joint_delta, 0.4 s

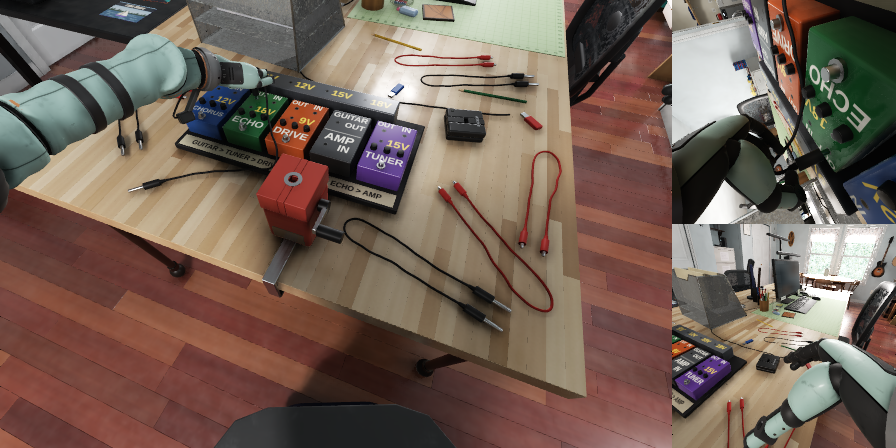R joints 97 131 -80 124 -67 44 -154, 440 -373 270, 18 62 -76, 96 -27 0, 81, tips 13 -10 103, 18 89 104, 3 90 105. L joints 86 47 -72 57 135 -26 -109, 781 150 107, 85 -3 -52, 4 100 0, 13, tips 14 -21 90, 14 -58 91, 5 -36 62. Torso joints 163. Base. Head -1 44. Camera 193 -3 472, 54 -2 -84, -2 -100 0

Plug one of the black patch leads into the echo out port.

R499499499500500498500500 L479450543418523465443501t500500500i501500500m500499500 B500500500
